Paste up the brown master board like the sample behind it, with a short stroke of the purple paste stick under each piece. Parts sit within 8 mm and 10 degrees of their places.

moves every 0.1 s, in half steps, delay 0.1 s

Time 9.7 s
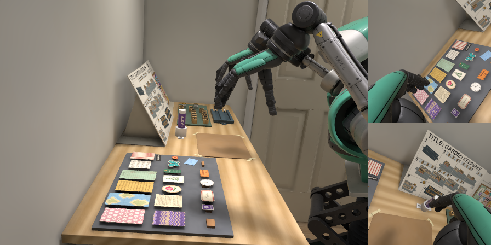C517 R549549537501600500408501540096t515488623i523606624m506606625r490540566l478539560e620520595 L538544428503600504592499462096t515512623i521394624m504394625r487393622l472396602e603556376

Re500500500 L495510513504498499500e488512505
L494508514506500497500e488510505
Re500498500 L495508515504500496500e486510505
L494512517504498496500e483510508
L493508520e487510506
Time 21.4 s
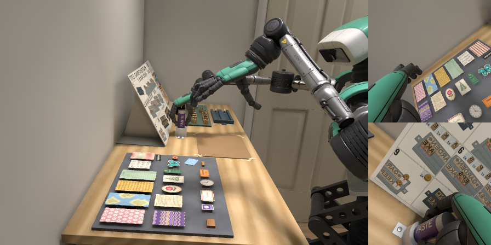C517 R504600575500600500400500501024t515526624i524565625m506564625r490542556l478542551e611552596 L530552451500600500600500499096t515536606i521371607m504370608r487370605l470380589e585548384

R501482501 L486504499t500488510i500511510m500512510r500512510l501512510
R500468500t501515496i499492498m501495498r500501500 L475510499t500488508i500512509m500512509r500513509l500505504
R501454499 L466514498t500492505i500513508m500512508r500511507l500503502
R510442499 L453520499t500495503i500507504m500506503r500506504
R523440498 L442524499497500500500t500496502i500506503m500506503r500504502
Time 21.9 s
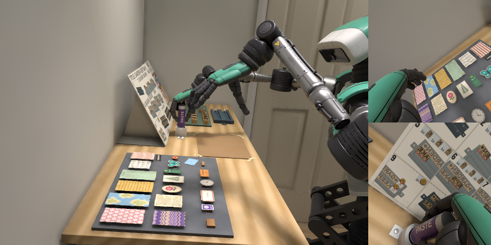C517 R504593575500600500400500501024t515526624i524565625m506564625r490543556l478542551e611550596 L525554451500600500600500499096t515523617i521385619m504385621r487387618l472393601e584548385

R557460500500500497500 L431530498t500495503i500504502
R589484500e562484560 L421534499496500501500t500495502i500502501m500502501
R608500499499500493500e576488563 L412536499494500503500t500487504i500510504m500507502
R609508498499500490500 L408538500494500503500t500498502i500500501m500501501
R605512496499498490500 L407544498494500503500t500489503i500505502m500503501
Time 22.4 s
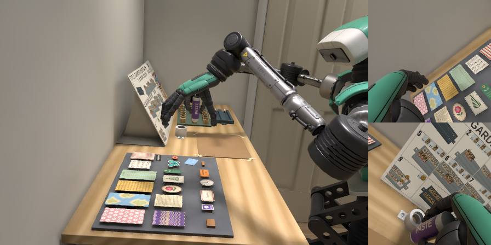C517 R524585574502600500400502501024t515526624i524565625m507565625r490543556l478542551e627544610 L503564450500600496600500499096t515511622i521395624m504394624r487391620l473395602e574552392

R598514497499498490500 L408550497494500503500t500504500i500496499m500497500
R588514498499500490500 L414556497494500503500
R579516498500500492500 L421562499494500503500
R571518498499500493500 L434570498494500503500
R561522499 L448576499e486514518
